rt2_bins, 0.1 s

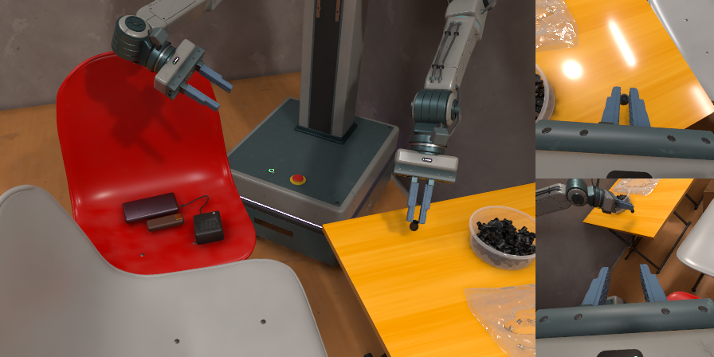R 531 26 207, -16 87 -46, 92 -4 -40, 40. L 517 451 59, 64 16 -75, 27 -96 2, 11. Camera 1276 560 716, -68 -39 -62, -49 87 0

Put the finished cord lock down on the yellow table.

0 128 128 128 128 128 128 162 128 128 124 128 128 128 255
